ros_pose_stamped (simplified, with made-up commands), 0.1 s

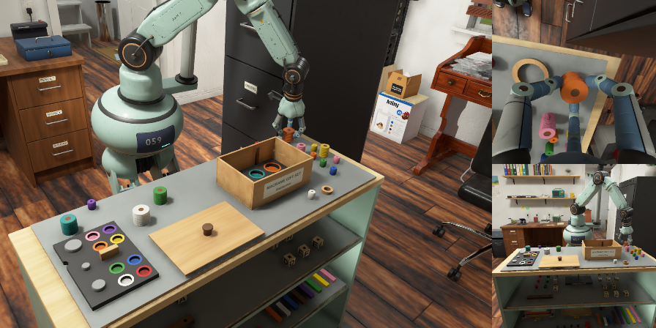R 304 406 851, -16 17 -97, 27 96 12, 40, tips 0 -28 146, 24 14 147, -24 14 147. Base. Camera 1259 -538 1506, -67 53 -52, 59 81 6
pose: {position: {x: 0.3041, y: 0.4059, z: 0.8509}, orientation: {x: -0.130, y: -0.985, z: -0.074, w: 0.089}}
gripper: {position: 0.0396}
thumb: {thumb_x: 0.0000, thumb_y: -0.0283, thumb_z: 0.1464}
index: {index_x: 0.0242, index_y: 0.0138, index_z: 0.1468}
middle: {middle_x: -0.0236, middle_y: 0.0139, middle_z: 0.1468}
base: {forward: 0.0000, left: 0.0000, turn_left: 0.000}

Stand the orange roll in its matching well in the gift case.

pose: {position: {x: 0.3088, y: 0.3989, z: 0.8770}, orientation: {x: -0.130, y: -0.985, z: -0.074, w: 0.089}}
gripper: {position: 0.0252}
thumb: {thumb_x: 0.0000, thumb_y: -0.0219, thumb_z: 0.1441}
index: {index_x: 0.0149, index_y: 0.0085, index_z: 0.1435}
middle: {middle_x: -0.0154, middle_y: 0.0091, middle_z: 0.1435}
base: {forward: -0.0001, left: -0.0002, turn_left: 0.000}
